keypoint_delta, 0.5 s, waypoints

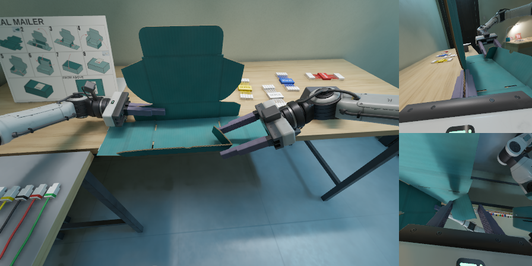R 66 337 291, -89 45 -7, 8 0 -100, 76. L -130 332 429, 99 12 8, 8 3 -100, 2. Base. Head 1 46. Camera 1159, 0 72 70, 100 0 0

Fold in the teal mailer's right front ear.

R481499504505502460499502540 L500502499499500505500500496 B500500500 E501500
